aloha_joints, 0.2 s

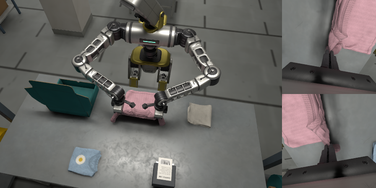R joints 82 33 -89 95 83 -87 -28, 461 -123 119, 0 0 -100, 100 -1 0, 2. L joints 91 30 -101 94 90 -79 -27, 460 108 118, 0 0 -100, -100 1 0, 3. Torso joints 427. Base. Camera 1004 83 1207, -53 -8 -84, -15 99 0
[1.589, 0.521, -1.770, 1.639, 1.572, -1.379, -0.465, 0.02, 1.431, 0.573, -1.556, 1.650, 1.450, -1.522, -0.484, 0.02, 0.427, 0.000, 0.000, 0.000]

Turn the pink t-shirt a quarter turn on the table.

[1.553, 0.485, -1.775, 1.545, 1.559, -1.357, -0.511, 0.04, 1.406, 0.539, -1.564, 1.558, 1.430, -1.493, -0.539, 0.04, 0.427, 0.000, 0.000, 0.000]
